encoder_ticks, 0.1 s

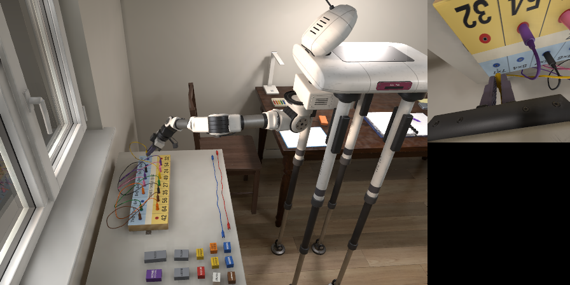R joints -15 95 118 77 -60 -50 -80, 937 -195 844, 61 -1 -79, 2 100 0, 11. Torso joints 672. Base. Camera 735 1275 1907, -8 -82 -56, -100 8 2
1873,3134,3390,2926,1362,1483,1133,11,672,0,0,2048

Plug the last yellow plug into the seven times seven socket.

1872,3126,3394,2933,1393,1488,1107,0,672,0,0,2048
